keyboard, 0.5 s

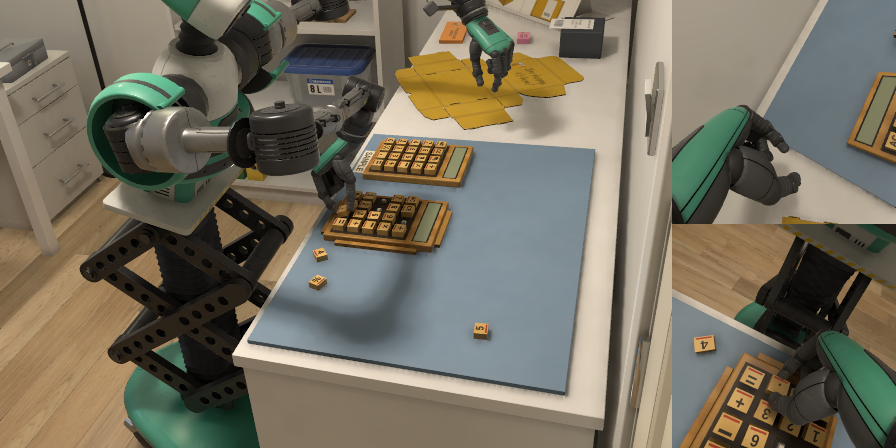R -60 793 1278, 22 92 -33, -90 32 30, 7, tips 15 31 124, 15 62 126, 6 45 63, -10 43 55, -22 41 51. L 267 699 1587, -1 100 1, -60 -1 80, 15, tips 15 -26 124, 15 -68 126, 6 -43 74, -10 -41 65, -21 -39 60. Base. Camera 844, -5 55 84, 100 9 0

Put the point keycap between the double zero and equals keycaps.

R> f2 z4 thumb -2 -17 4 index -2 16 4 L> x1
